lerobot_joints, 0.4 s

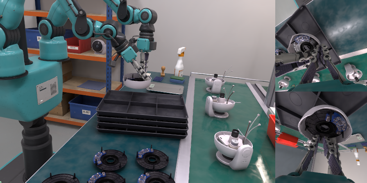R joints -11 27 145 15 54 -24, 610 -12 190, 54 31 -78, -50 87 0, 16. L joints -12 35 125 6 89 0, 592 29 189, 0 -10 -99, 22 97 -10, 1. Torso joints 147. Camera 805 -972 477, -21 91 -34, 97 25 5
{"right_j1.pos": -11.1, "right_j2.pos": 26.9, "right_j3.pos": 145.0, "right_j4.pos": 14.6, "right_j5.pos": 53.7, "right_j6.pos": -23.8, "right_grip.pos": 14, "left_j1.pos": -12.4, "left_j2.pos": 35.3, "left_j3.pos": 124.9, "left_j4.pos": 5.8, "left_j5.pos": 88.7, "left_j6.pos": -0.2, "left_grip.pos": 1, "t1.pos": 147.2}

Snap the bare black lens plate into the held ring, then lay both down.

{"right_j1.pos": -7.3, "right_j2.pos": 16.4, "right_j3.pos": 137.2, "right_j4.pos": 17.3, "right_j5.pos": 54.5, "right_j6.pos": -28.3, "right_grip.pos": 16, "left_j1.pos": -14.6, "left_j2.pos": 38.9, "left_j3.pos": 124.1, "left_j4.pos": 6.2, "left_j5.pos": 88.2, "left_j6.pos": 2.0, "left_grip.pos": 0, "t1.pos": 147.2}
